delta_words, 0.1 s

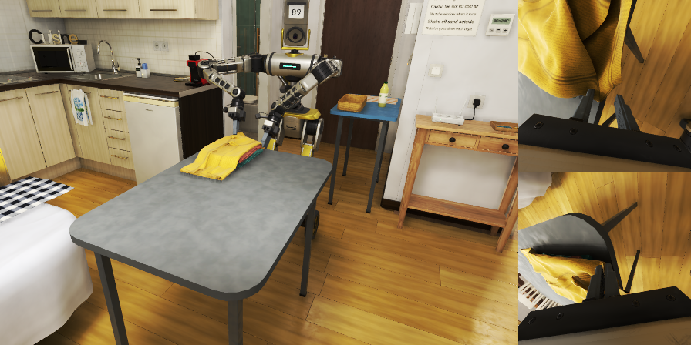R -113 489 1584, -5 87 -50, 40 47 79, 4. L 33 535 1516, -35 84 -42, 30 53 79, 37. Base. Camera 545, 1 41 91, 100 -2 0

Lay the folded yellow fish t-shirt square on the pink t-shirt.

R right 0 open 2 L down 2 near 1 B500500500
